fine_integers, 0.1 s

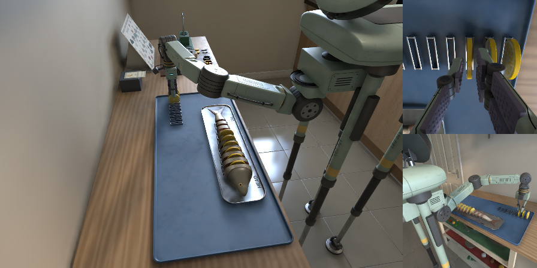R 711 -362 72, 0 0 -100, 0 -100 0, 17. Base. Camera 708 758 700, -9 -77 -63, -99 14 -2
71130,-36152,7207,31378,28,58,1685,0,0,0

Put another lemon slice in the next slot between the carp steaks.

71130,-36152,6807,31371,30,37,778,-5,-3,1
